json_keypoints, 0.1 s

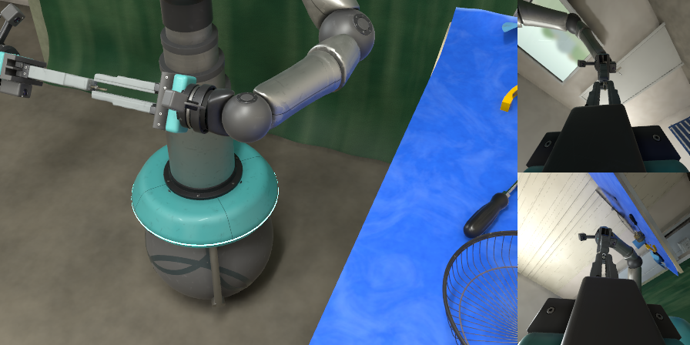R 419 43 209, 0 100 0, -76 0 -65, 6. L 418 73 210, 2 -100 -1, 60 2 -80, 13. Camera 1119 605 823, -68 -28 -68, -36 93 -2
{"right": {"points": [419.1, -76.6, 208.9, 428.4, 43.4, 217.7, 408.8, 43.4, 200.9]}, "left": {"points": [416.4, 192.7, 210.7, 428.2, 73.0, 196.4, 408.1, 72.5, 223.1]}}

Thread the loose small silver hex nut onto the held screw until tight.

{"right": {"points": [419.2, -76.7, 209.3, 426.3, 43.3, 216.2, 411.2, 43.3, 203.0]}, "left": {"points": [416.7, 193.0, 210.0, 427.8, 73.2, 196.2, 408.3, 72.9, 223.2]}}
